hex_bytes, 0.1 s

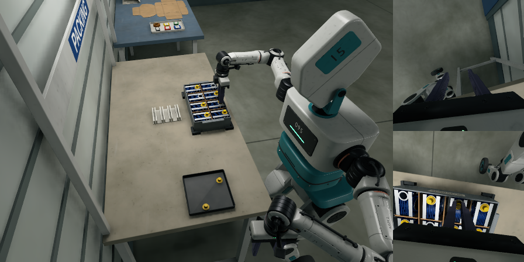R 125 937 1210, 0 100 0, 19 0 -98, 14. L 213 893 352, 0 100 0, -100 0 -3, 60. Base. Camera 1038, -1 70 72, 100 1 0

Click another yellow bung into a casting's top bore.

800800836800800800FF180080080080080080088B800800800
